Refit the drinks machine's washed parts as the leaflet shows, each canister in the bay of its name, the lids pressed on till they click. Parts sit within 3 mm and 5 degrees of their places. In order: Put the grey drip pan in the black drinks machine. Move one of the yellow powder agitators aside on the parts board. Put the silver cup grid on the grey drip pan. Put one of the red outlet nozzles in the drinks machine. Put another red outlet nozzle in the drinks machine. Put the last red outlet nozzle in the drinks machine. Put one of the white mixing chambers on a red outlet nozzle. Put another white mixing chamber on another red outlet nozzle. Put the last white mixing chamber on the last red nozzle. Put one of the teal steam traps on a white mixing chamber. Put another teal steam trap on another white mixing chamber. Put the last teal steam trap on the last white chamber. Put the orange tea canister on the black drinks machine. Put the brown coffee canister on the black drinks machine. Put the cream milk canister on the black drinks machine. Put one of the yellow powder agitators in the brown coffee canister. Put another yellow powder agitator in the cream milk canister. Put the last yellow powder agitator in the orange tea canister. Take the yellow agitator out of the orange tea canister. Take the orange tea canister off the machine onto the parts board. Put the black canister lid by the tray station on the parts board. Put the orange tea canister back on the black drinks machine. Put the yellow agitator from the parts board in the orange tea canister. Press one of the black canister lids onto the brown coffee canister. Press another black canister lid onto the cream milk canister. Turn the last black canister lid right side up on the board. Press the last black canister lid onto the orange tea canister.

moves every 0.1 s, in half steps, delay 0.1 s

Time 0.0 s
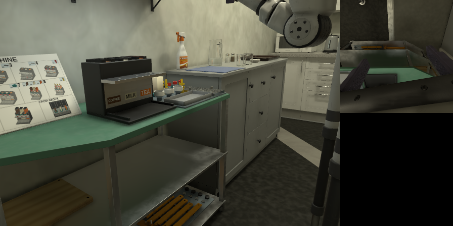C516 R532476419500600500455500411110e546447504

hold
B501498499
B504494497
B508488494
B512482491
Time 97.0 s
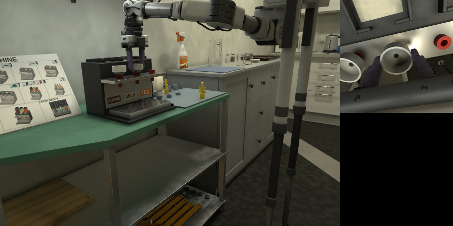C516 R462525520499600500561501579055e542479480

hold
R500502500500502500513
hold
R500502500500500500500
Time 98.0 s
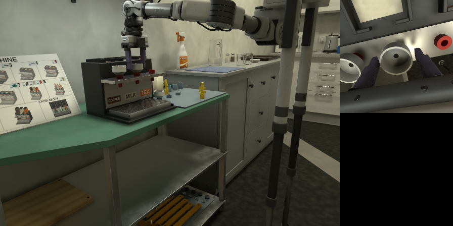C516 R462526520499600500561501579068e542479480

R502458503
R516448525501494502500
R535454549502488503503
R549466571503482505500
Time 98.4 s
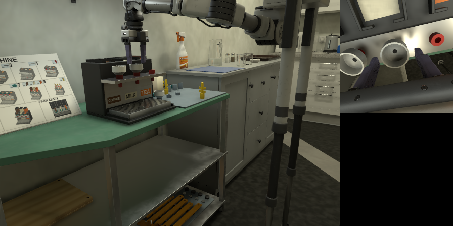C516 R464518523498600500559501581068e543474480

R556480583506480506500
R557496590507478508500
R554506593505476509500
R550522593506472510500
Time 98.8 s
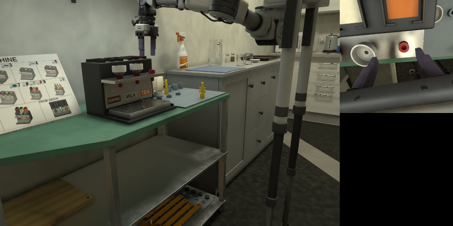C516 R474514538493600502548501588071e545472479

R543536593506468510500
R535552588505466509500e476512523
R528562583504464507500
R518576573503462505500
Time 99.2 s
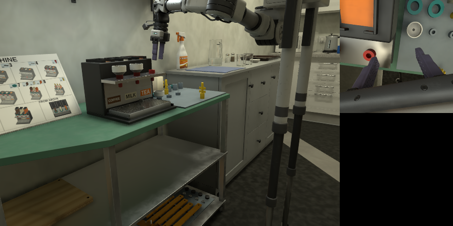C516 R483521558485599503528501596071e542471482

R506584561501462506500
R492594543502464508500
R483596530500468509500
R480584518500474509500
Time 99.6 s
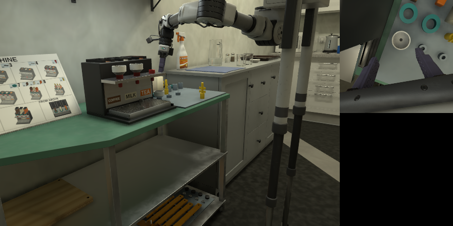C516 R484541571479598499498500600071e533478492

R483564510501480506500
R490536503500488504500
hold
R499500498500500500500
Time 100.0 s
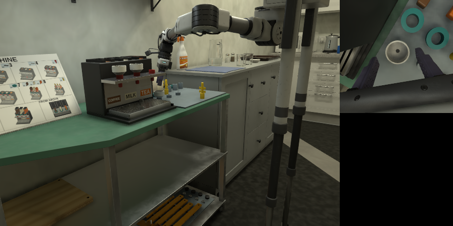C516 R481553573475597496486500599071e530481494

hold
hold
R500516500
R500532500
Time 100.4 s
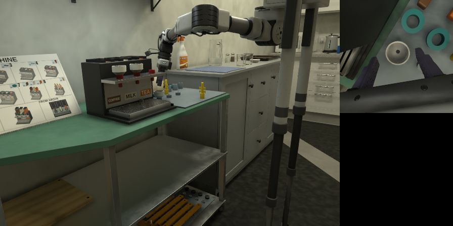C516 R481553573476597496486500599071e530482494

R502542499
R500542500
R503540501
R500534500
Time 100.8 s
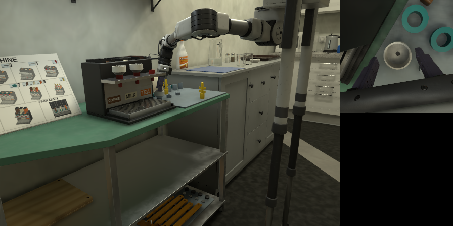C516 R481560573476597496486500599071e530485494

R500520500
R500506500
hold
R500500500500500500460
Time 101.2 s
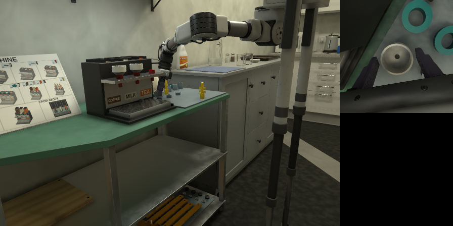C516 R481565573476597496486500599071e529488495

R500500500500500500460
R500500500500500500460
R500500500500500500460
R500500500500500500460
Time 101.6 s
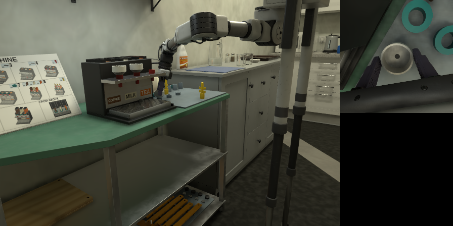C516 R481565573476597496486500599056e529488495

R500500500500500500490
R500500500500500500490
R500500500500500500490
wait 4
R500478500
R502456499
R506436494500502500500
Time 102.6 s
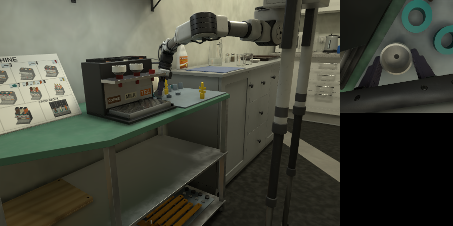C516 R481562573476597496486500599055e530485494

R512426489500504500500
R518416483500506500500
R524412477500506500500
R524412468500508500500
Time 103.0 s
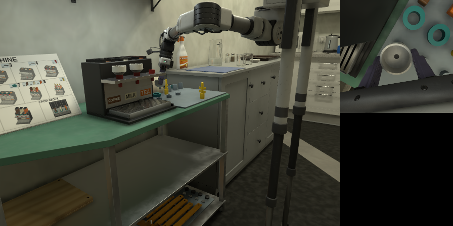C516 R483548571475597497488500599055e533479491

R519416457500512500500e543466458
R513420445499516498500e548478450
R503426436499518498500e551482451
R490434430500520500500
